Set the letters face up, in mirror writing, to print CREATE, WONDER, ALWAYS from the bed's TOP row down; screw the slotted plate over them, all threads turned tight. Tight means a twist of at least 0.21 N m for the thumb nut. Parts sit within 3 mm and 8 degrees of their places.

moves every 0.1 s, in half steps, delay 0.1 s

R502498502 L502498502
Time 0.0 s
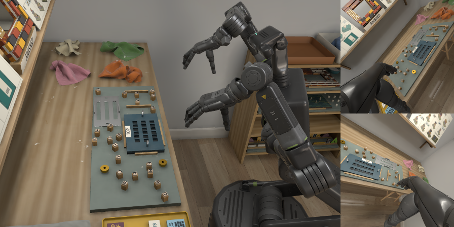C535 R547661557500600500402500522096t515488623i521606624m504606625r487607622l472604602e591628627 L547654458500600500597500478096t515512623i521394624m504394625r487393622l472396602e613657412

B504500504
B513501515
B526503531
R496502501 L496500501 B539504545
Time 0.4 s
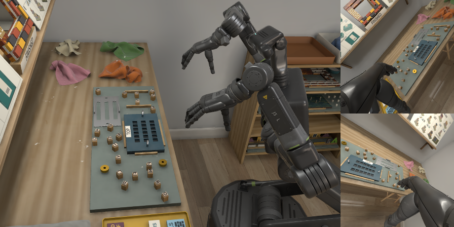C535 R544660554500600500402500520096t515488623i521606624m504606625r487607622l472604602e588628626 L547654455500600500598500480096t515512623i521394624m504394625r487393622l472396602e613657412

B549506556
B557507564
B559508568
B559508569
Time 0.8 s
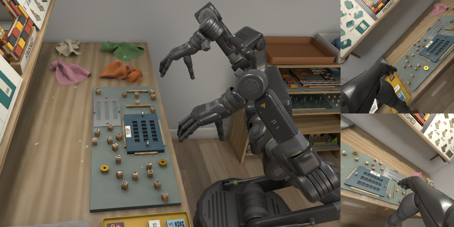C535 R521661537500600500400500503096t515488623i521606624m504606625r487607622l472604602e556628616 L540654440500600500600500497096t515512623i521394624m504394625r487393622l472396602e614657408

B556507565
B550506557
B540505545
B527503532
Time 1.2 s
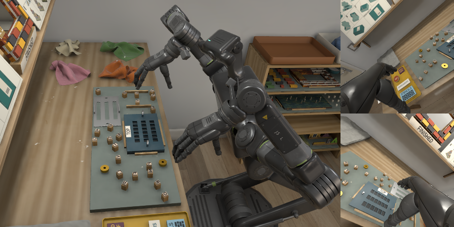C535 R501661515501600500401501485096t515488623i521606624m504606625r487607622l472604602e520628599 L536654423500600501599500514096t515512623i521394624m504394625r487393622l472396602e615657405

B513501516
hold
hold
hold
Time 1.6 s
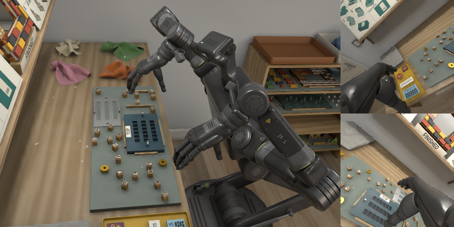C535 R498660510500600500402500481096t515488623i521606624m504606625r487607622l472604602e510627592 L537654419500600500598500518096t515512623i521394624m504394625r487393622l472396602e616657403

hold
hold
hold
hold
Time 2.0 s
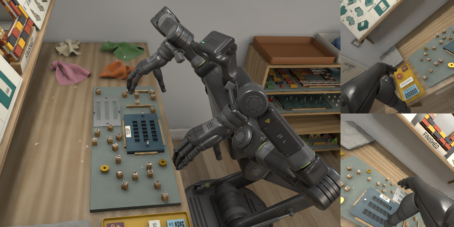C535 R497661509501600500402501481096t515488623i521606624m504606625r487607622l472604602e510628592 L536654418500600500598499518096t515512623i521394624m504394625r487393622l472396602e616657403

hold
R501498503 L501498503 E488512
E463539
E433569
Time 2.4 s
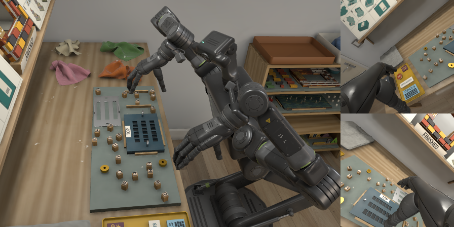C535 R497661510500600500402500481096t515488623i521606624m504606625r487607622l472604602e510628592 L536654419500600500598500518096t515512623i521394624m504394625r487393622l472396602e616657403

E414589
E417586
E442560
hold
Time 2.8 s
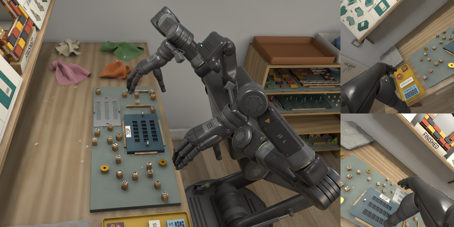C535 R497661509500600500402500481096t515488623i521606624m504606625r487607622l472604602e509628592 L536654419500600500598500518096t515512623i521394624m504394625r487393622l472396602e616657403

hold
hold
hold
hold
hold
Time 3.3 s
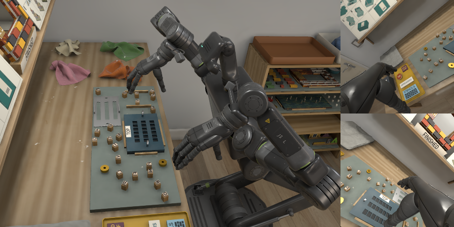C535 R497661509500600500402500481096t515488623i521606624m504606625r487607622l472604602e510628592 L536654419500600500598500518096t515512623i521394624m504394625r487393622l472396602e616657403

hold
Li499500500m500505500r500501500
Li497500500m500529496r500518501l500505503
Li495500500m501554477r501547490l503533506
Li495500500m502553460r502563461l507560489
Lm502533455r502546449l507558460
